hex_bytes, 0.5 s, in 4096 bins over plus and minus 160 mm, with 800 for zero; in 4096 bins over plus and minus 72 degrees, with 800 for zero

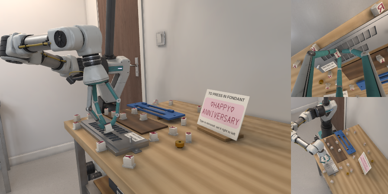R -147 215 673, 13 99 3, 44 -9 89, 24, tips 0 -20 200, 14 8 199, -16 9 200. Camera 268, -1 19 98, 100 4 0

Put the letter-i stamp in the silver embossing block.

7F37F28598057E284EDCC8007EC7FA809810801800800800
